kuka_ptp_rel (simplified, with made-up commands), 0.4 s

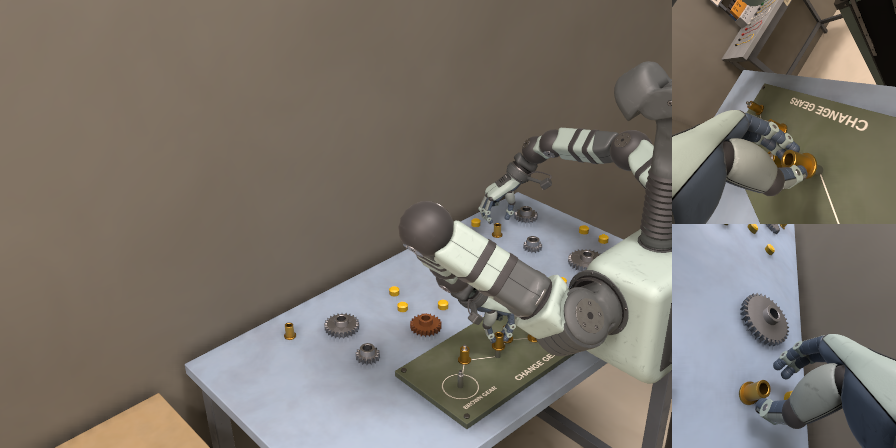R joints 101 31 44 46 20 -51 -99, 649 -274 56, 0 0 -100, 50 87 0, 35, tips 13 16 104, 20 63 105, 5 63 105, -8 34 55. L joints 137 33 23 132 4 -26 -107, 313 108 70, -4 1 -100, 31 95 -1, 12, tips 13 -26 104, 20 -51 106, 5 -51 105, -8 -36 47. Torso joints 728. Base. Camera -586 1197 1209, 68 -52 -52, -63 -77 -6

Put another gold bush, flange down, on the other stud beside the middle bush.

R: PTP_REL {A1 0.02, A2 0.04, A3 0.00, A4 0.07, A5 0.00, A6 0.03, A7 -0.01}
R: GRIP(35.1)
L: PTP_REL {A1 -4.38, A2 -1.06, A3 -0.65, A4 -1.11, A5 -1.02, A6 2.89, A7 -2.30}
L: GRIP(0.0)
